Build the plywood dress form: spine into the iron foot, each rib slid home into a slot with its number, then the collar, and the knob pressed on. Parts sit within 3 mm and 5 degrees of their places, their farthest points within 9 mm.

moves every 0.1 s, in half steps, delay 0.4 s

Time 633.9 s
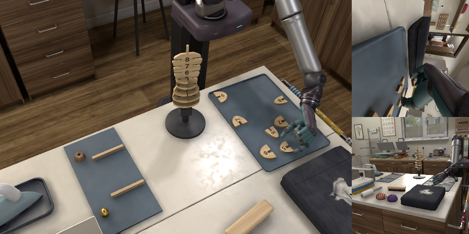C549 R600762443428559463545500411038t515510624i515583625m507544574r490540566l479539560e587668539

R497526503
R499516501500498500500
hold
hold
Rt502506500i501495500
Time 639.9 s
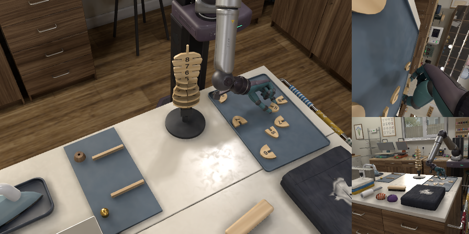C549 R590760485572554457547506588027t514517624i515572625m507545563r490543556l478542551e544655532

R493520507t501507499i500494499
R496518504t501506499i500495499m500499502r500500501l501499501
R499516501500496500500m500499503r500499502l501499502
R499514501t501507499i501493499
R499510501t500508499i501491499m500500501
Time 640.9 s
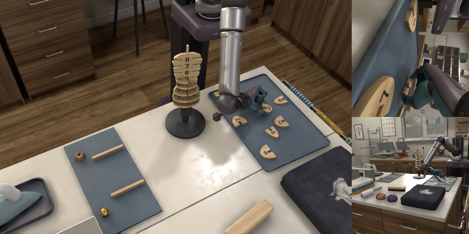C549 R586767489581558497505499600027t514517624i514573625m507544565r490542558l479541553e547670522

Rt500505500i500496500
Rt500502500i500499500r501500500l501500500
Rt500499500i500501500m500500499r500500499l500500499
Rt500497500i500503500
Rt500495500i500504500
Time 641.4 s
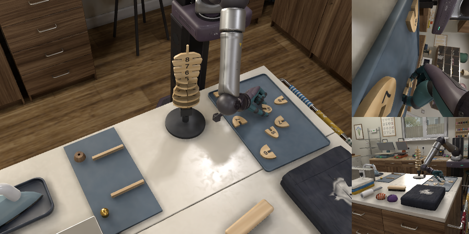C549 R586767489581559497505499600027t514516624i515572625m507544564r490543557l478542552e547670522

Rt501491500i501511500m500499505r500498503l500500502
Rt501495500i500509500m500500506r500497504l501498505
Rt501498500m500500506r500499506l501499503
Rm500500505r500500504l501498503
Rm500500504r500501503l501499503
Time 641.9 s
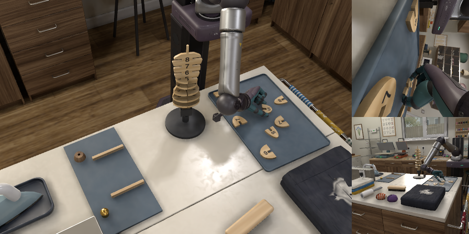C549 R586767489581559497505499600032t514513625i515576626m507544564r490542557l478541552e547670522

R500496503r500500502
Rm500500502r500500502
R500492503r500500502l500500502
R499486501
R500476500i500501500
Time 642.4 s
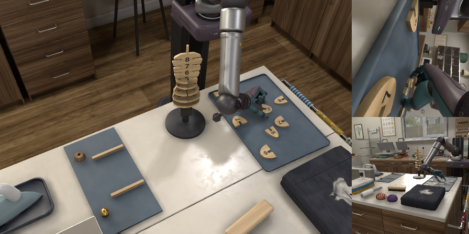C549 R586767489581559497505499600041t515508625i515585626m507544573r490540564l479539557e547670522

R501462501499504501500t500504500i500497500m500500499r500500499l500500499
R503454503499510501500t500502500i500498500m499500500r500499500l500501500
R507454507496524502500t500504500i500497500
R512460508496538502500t500499500i500501500l500500501
R516470509496554502500t500504500i500496500m500500499r500501499l500500499
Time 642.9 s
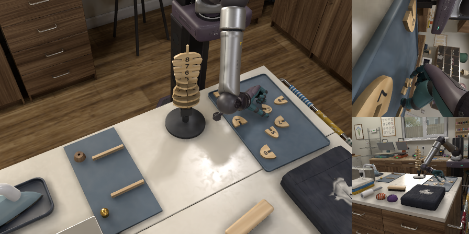C549 R586766489581559496505499600041t515508625i515585626m507544574r490541566l479539560e547669523

R518476510496566502500t500499500i500501500m501500500r500501500l501500500
R518480510499576501500i500501500
R516482512499580501500
R515484511500582500500
R512488511500582500500
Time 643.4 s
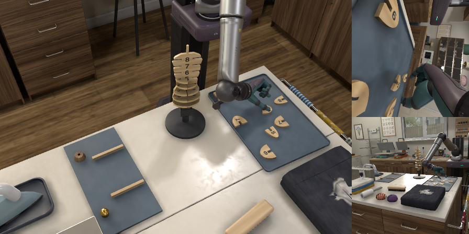C549 R588758489579559482522501598036t515511625i515582626m506544574r490540566l478539560e547659529

R512490511499582499500
R510492509500582497500
R510492509500580497500
R509494508500580497500
R509496508500580497500
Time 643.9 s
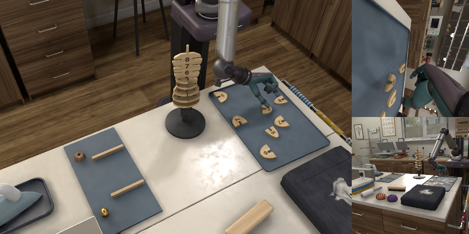C549 R590755489562559448563502578038t515511625i515583626m507544574r490541566l479539560e546646540

R506496508500582497500
R505498507500582497500
R503498503499584499500
R503498503497584497500
R503498500496584499500
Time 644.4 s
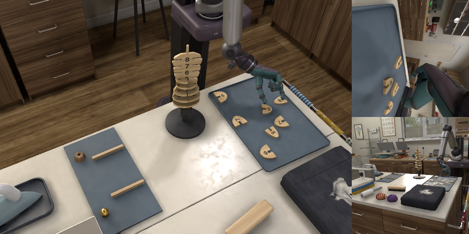C549 R592754489524558422595501530038t515511625i515583626m507544574r490541566l479539560e548639549

R503498500496584499500
R501500499496584499500
R503500497499582499500
R501502496499582499500
R503502494499582499500e575532516
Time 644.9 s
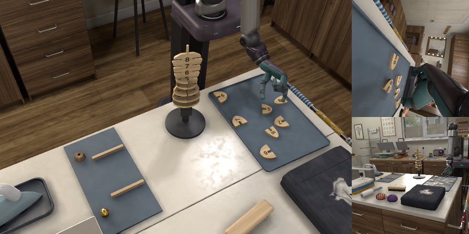C549 R592753489482558420597499477038t515511625i515583626m507544574r490541566l479539560e562637557

R501504493499584499500
R500508492499584499500
R498512493500584500500
R495516493503582500500
R495520493504580498500
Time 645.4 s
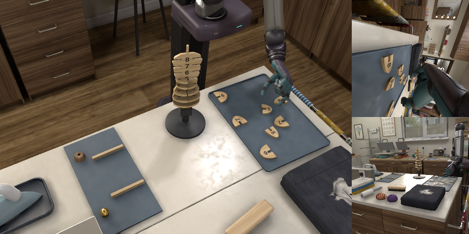C549 R590754489447557437575498434038t515511625i515583626m507544574r490541566l479539560e579640563

R493526493505572497500
R493530496505560497500
R493532496505544497500
R496530499503530497500
R496522499501516499500
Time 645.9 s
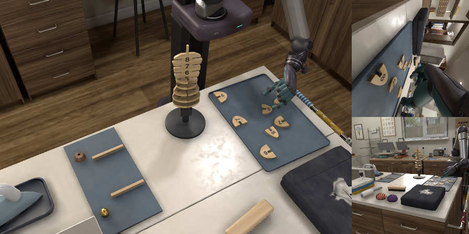C549 R589756488421557478525497403038t515511625i515583626m507544574r490541566l479539560e588649559

hold
hold
hold
hold
hold
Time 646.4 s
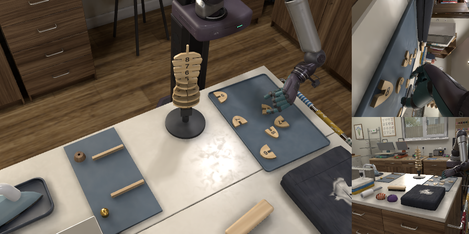C549 R589762488419559503496500400038t515511625i515583626m507544574r490541566l479539560e591658552

hold
R497498500
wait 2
R494504500
R494512500
R493522499
R493530499
R494530497
R496526499
hold
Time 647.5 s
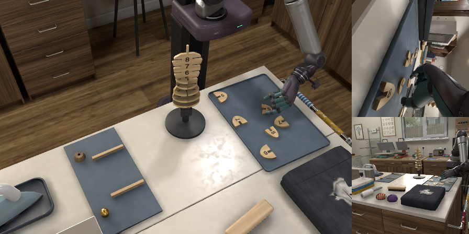C549 R588763488419559504495500400038t515511625i515583626m507544574r490541566l479539560e592659551

R496510502
R496506502
Rt502505500i501496500
hold
hold
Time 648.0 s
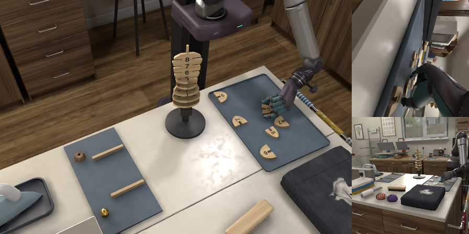C549 R588768488419559504495500400038t514510624i514583626m507544574r490541566l479539560e593662549

Rt503504500i502495500
Rt503504500
hold
Rt502504500i501495500
Rt502504500
Rt503504500
Rt503504500i502494500
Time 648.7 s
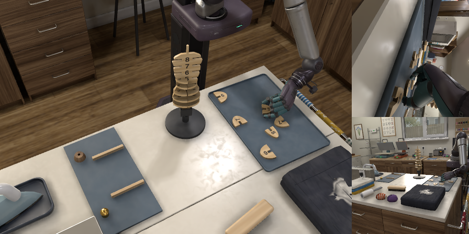C549 R588768487419558504495499400034t512514624i514582625m507544574r490541566l479539560e593663549

Rt503504500
Rt503504500
Rt503504500i502494500
Rt503504500
Rt503504500
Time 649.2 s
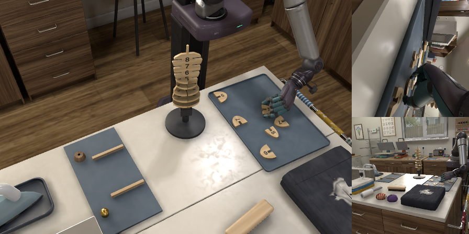C549 R588768487419558504495499400031t512516624i513580625m507544574r490541566l479539560e593663549

Rt503500500i502498500
Rt503504500i502494500r500500499l500500499
Rt503509499i502490499m500500497r500500497l500500497
Rt503512498i502487498
Rm500500497r500500497l500500497
Rt503511498i502487498m500500497r500500497
Ri503487498m500500497r500500497l501501498
Rm500500497r500500497l501501498
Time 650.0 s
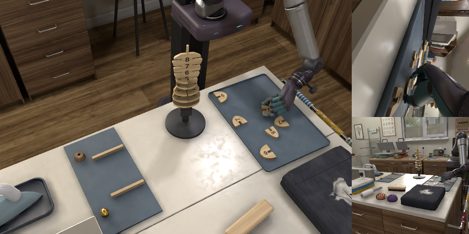C549 R588768487419558504495499400026t512519624i514578625m507544572r490541564l479540558e593663549

hold
Rm500500497r500501497l500500498
R499502504
R499494504m500500497l500500498
R497484503r499501498l500501498
R493468502
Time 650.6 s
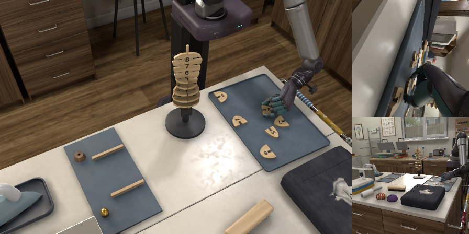C549 R588768487419558504495499400026t512520624i514577625m507544568r490540560l479540554e593663549

R486452498m500501499r499501499
R467436495
R449422491500498500500
R425406484500496500500
R405394480
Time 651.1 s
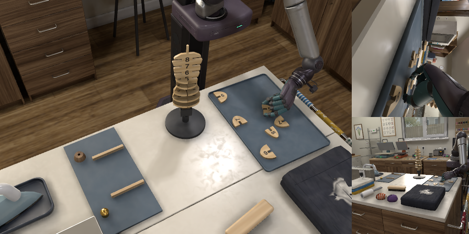C549 R588767488419559504495500400026t514520624i515577625m507544564r490542556l479541551e593661550

R392386476500496500500
R385386475500496500500e418420547
R383386475499496501500
R381388474500496503500
R377390473500494503500
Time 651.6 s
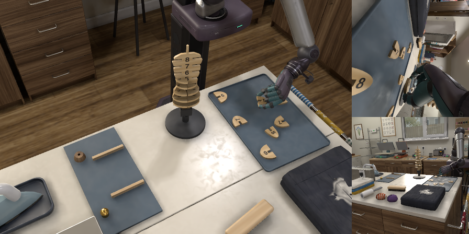C549 R578752485419559503496500400026t514520624i515577625m507545563r490542556l478541551e583649553

R375392471500492503500
R374398473500486503500
R375406474500482503500
R384426479499482501500
R396446484499484501500
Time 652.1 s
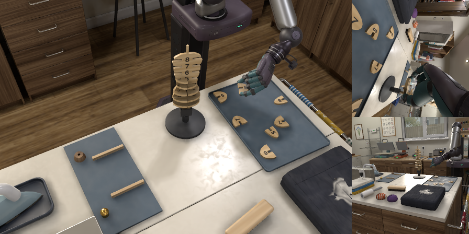C549 R556730480419558501499500400026t514520624i515577625m507545563r490542556l478541551e567635563

R420468490
R443484495
R467492498
hold
hold
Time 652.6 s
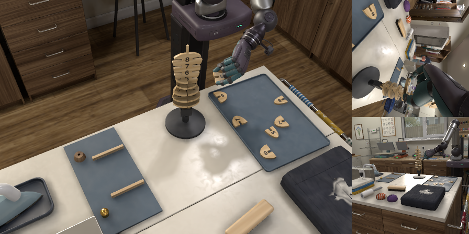C549 R534714475418557493509500400026t514520624i515577625m507545563r490542556l478541551e553627573

R496498502
hold
hold
R489500501499502501500
R480500501499506501500
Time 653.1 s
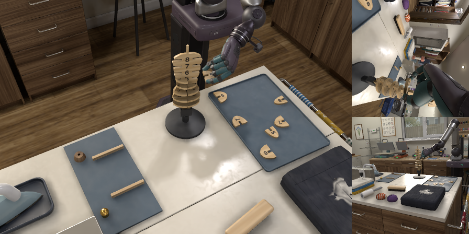C549 R527712474418557490511500401026t514520624i515577625m507545563r490542556l478541551e551626575

R472502502497508503500
R467500500497508503500
R467500500499506501500
R470500500
R476500500
R482498500500500497500
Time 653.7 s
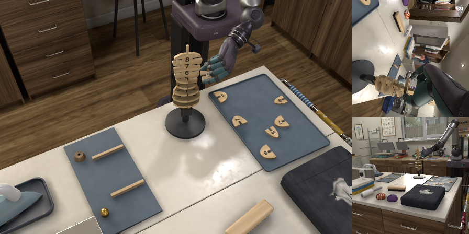C549 R524712474417556492509499400026t514520624i515577625m507545563r490542556l478541551e551626575

R486498501
hold
hold
R492500500
hold
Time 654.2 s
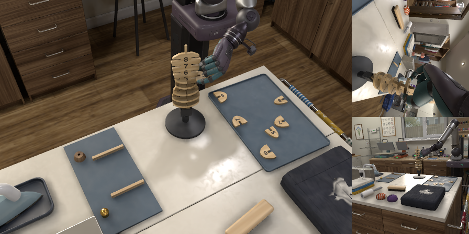C549 R520712474417556494507499400026t514519624i515576625m507545563r490542556l478541551e550626574

Rt500512498i501488499r500501500
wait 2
R493500502
R496502502t499509499i500491499
Rt500503500i500497500
Rt500499500i500501500
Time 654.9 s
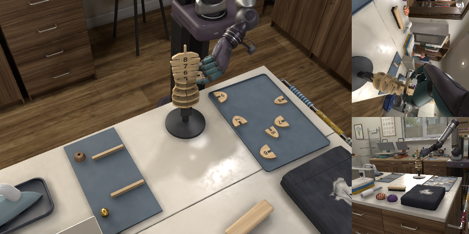C549 R519712473418557493507499400026t515519624i515576625m507545563r490543556l478541551e550626574

Rt501497500i501503500
Rt500495500i500505500
Rt500492500i500507500m500499505r500498503l500500503
Rt500494500i499504500m500500506r500497504l500499503
Rm500500506r500498506l501498506
Rm499500506l500499504
